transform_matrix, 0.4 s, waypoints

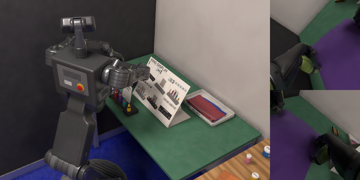R 551 26 34, 5 5 -100, 87 -49 2, 46, tips 15 16 124, 21 77 125, 4 78 126, -12 78 122, -28 80 109. L 672 192 49, 2 4 -100, -83 56 1, 46, tips 15 -17 125, 21 -78 125, 4 -78 125, -12 -78 122, -27 -80 109. Base. Camera -1089 -950 1347, 70 39 -59, 49 -87 1
right matrix: 0.489 0.871 0.049 0.551 0.870 -0.491 0.045 0.026 0.063 0.020 -0.998 0.034; gripper: 0.046; thumb: 0.015 0.016 0.124; index: 0.021 0.077 0.125; middle: 0.004 0.078 0.126; ring: -0.012 0.078 0.122; little: -0.028 0.080 0.109
left matrix: -0.557 -0.830 0.016 0.672 -0.830 0.557 0.037 0.192 -0.040 0.007 -0.999 0.049; gripper: 0.046; thumb: 0.015 -0.017 0.125; index: 0.021 -0.078 0.125; middle: 0.004 -0.078 0.125; ring: -0.012 -0.078 0.122; little: -0.027 -0.080 0.109
base: 0.000 0.000 0.000

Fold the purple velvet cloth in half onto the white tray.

right matrix: 0.502 0.864 0.029 0.552 0.864 -0.503 0.029 0.025 0.039 0.011 -0.999 0.016; index: 0.021 0.076 0.125
left matrix: -0.557 -0.830 0.016 0.672 -0.829 0.557 0.037 0.192 -0.040 0.007 -0.999 0.049; thumb: 0.015 -0.016 0.125; middle: 0.004 -0.077 0.125
